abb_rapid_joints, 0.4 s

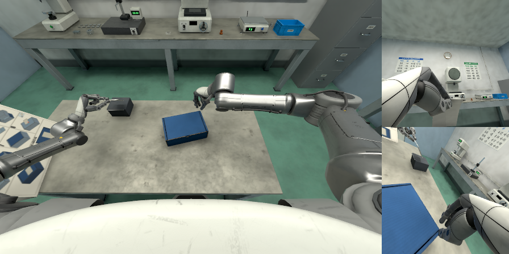R joints 59 46 -74 114 41 -56 49, 620 -49 148, 0 0 -100, 77 64 0, 11, tips 16 37 134, 26 64 136, 7 64 135, -11 43 72. L joints 10 72 -43 94 61 40 35, 630 458 188, 66 -64 -39, -61 -16 -78, 0, tips 17 -41 134, 18 -54 135, 7 -48 69, -11 -46 61. Torso joints 790. Base. Head 0 56. Camera 126 2 677, 56 0 -83, 0 -100 0
T_ROB_R: MoveAbsJ [59.4,46.4,-74.2,114.0,41.0,-56.4,49.5], vmax, fine, tool0;
T_ROB_R: g_MoveTo 10.7;
T_ROB_R: Set_thumb [16.3,37.0,134.0];
T_ROB_R: Set_index [25.9,63.8,135.8];
T_ROB_R: Set_middle [6.5,64.0,135.1];
T_ROB_R: Set_ring [-10.7,43.3,71.9];
T_ROB_L: MoveAbsJ [9.6,72.4,-43.2,93.8,61.4,39.9,35.5], vmax, fine, tool0;
T_ROB_L: g_MoveTo 0.0;
T_ROB_L: Set_thumb [17.1,-41.5,133.6];
T_ROB_L: Set_index [18.4,-54.1,135.3];
T_ROB_L: Set_middle [7.1,-48.4,68.7];
T_ROB_L: Set_ring [-10.8,-46.1,61.0];
Set_torso [790.5];
Set_base [0.0,0.0,0.0];
Set_head [0.0,56.0];

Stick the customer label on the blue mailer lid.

T_ROB_R: MoveAbsJ [59.4,46.3,-74.2,114.0,41.0,-56.4,49.5], vmax, fine, tool0;
T_ROB_R: g_MoveTo 10.8;
T_ROB_R: Set_thumb [16.0,36.5,134.5];
T_ROB_R: Set_middle [6.5,64.2,135.2];
T_ROB_R: Set_ring [-10.7,43.3,72.3];
T_ROB_L: MoveAbsJ [1.9,66.1,-29.8,111.7,82.5,25.8,4.9], vmax, fine, tool0;
T_ROB_L: Set_thumb [17.1,-50.9,130.6];
T_ROB_L: Set_index [19.3,-44.3,131.7];
T_ROB_L: Set_middle [7.1,-48.4,67.7];
T_ROB_L: Set_ring [-10.8,-46.1,60.1];
Set_base [0.0,-0.1,0.0];
